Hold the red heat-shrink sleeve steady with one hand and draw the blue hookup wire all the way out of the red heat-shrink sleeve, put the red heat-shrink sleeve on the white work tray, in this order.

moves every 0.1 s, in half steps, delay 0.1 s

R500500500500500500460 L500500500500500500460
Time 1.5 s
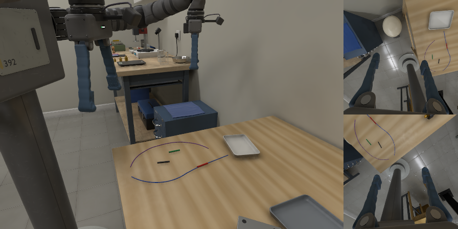C524 R458540362500600500486500401124e431496286 L520543465500600500487500401124e461496521

R504506501501498498460 L500504492498502499460
R512516503501494496460 L500512479499506498460
R527538506501488490500 L501528454496516493500
R545564509503478484460 L501546425493524488500
R565590513504470478460 L500562396488534484460
R578610517505462474460 L499576375485540481465
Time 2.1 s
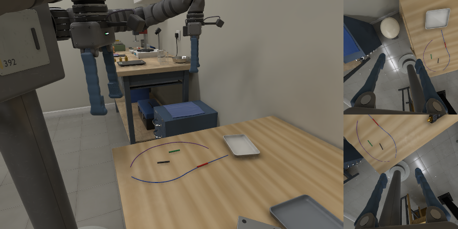C524 R461545363504600501492501400082e431499286 L520546459503600498481499402084e462498519

R588622520505458470462 L500582360483546478500
R592628521506456466500e491564495 L499586356482548476500
R592630521506456464500e489548495 L498586351482550476500
R592630521506456464500e491530495 L499586349482548476500
R588626520506456466500e494522498 L499586349482548476500
